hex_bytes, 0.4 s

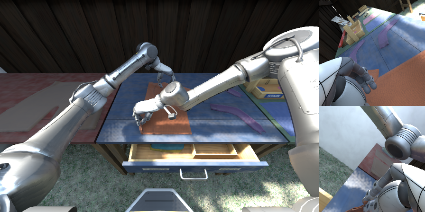R -94 433 315, -26 96 0, -96 -26 0, 0, tips 17 44 135, 26 55 136, 3 53 135, -11 51 131. L 40 388 566, 1 100 0, -99 1 -10, 40, tips 14 -23 134, 25 -78 135, 7 -79 135, -11 -79 131. Base. Head 0 45. Camera 1302, 0 71 70, 100 0 0

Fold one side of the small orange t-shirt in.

8026CB8366367F97FEFFF8008008008008008008008008008008008008037FB7FF8008008009DD800800800800800800800800800800800800800800800800800
